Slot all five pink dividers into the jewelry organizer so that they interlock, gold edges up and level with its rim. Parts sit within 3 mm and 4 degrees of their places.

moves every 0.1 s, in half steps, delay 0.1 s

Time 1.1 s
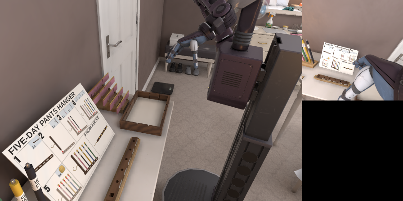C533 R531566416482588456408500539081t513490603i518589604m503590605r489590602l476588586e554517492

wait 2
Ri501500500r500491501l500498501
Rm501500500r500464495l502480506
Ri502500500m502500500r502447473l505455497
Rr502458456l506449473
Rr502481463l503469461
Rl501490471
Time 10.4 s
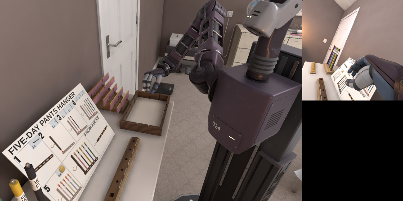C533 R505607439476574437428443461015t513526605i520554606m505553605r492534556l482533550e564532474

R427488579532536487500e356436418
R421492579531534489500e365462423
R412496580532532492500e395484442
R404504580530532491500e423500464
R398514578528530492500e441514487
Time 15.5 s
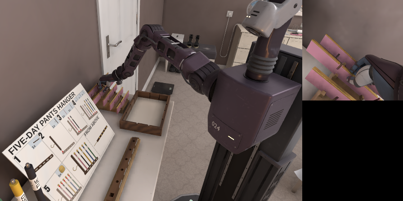C533 R442648501473596506406472520002t514533604i518547604m503547603r492534556l482533550e506559470

Rt501514495
hold
Rt501513495
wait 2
R499486497499500496500
R499474496497500491500
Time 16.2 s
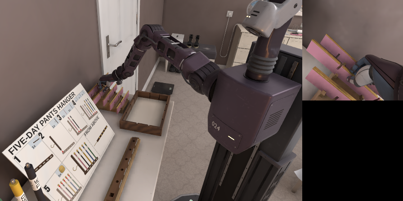C533 R442648501473596506406473520001t513534604i518547603m503547603r492534556l482533550e506559470

R497456497497494484500e498468487
R499446497497490476500e491464478
R497446501497488472500i500496499
R498454499496490473500
R501472498497494482500i501496500
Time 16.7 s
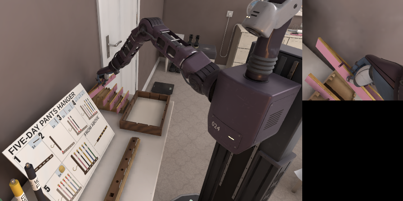C533 R441638501489599502402489515000t514534604i518548604m503546602r492534556l482533550e505552465

R501488496499498491500
Ri500494498
hold
hold
R506494496500486500500
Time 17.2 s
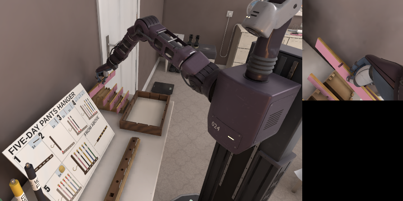C533 R441635501495600501401495513000t514534604i519548604m503546602r492534556l482533550e501550461

R513488494502472501500
R525486489505458504500
R537486485507448504500
R551488479511438506500
R561490476513432504500
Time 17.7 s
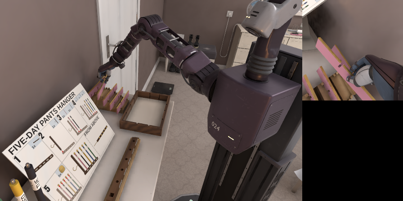C533 R446633499492600503402493484000t514534604i519548604m503546602r492534556l482533550e504549463

R566492473516428503500
R568496474516426501500e511492506
R569498477517424499500
R568500479516426497500
R568500479516426495500
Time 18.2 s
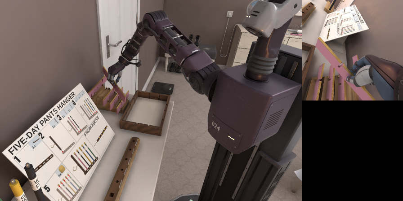C533 R461632494487599510428497431000t514534604i519548604m503546602r492534556l482533550e509546466

R568500480517426493500
R565502484516424491500
R561504487516424491500
R561508489515422488500
R558508490513422487500e482502485
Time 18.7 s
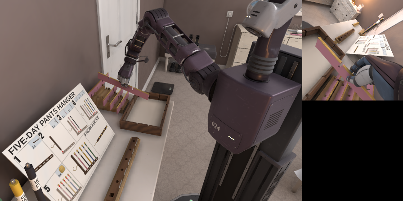C533 R477633491484598514481511402000t514534604i519548604m503546602r492534556l482533550e509543465

R556508491509424484500
R551510494508424484500
R547514497508424484500
R546516501505424485500
R542518501501424484500
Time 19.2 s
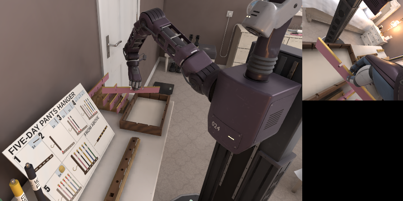C533 R489636490488599512544516412000t514534604i519548604m503546602r492534556l482533550e505543462

R539520503499424483500
R534526505497422484500e476522490
R532528506496424486500
R527532507494430487500
R525534506493434489500
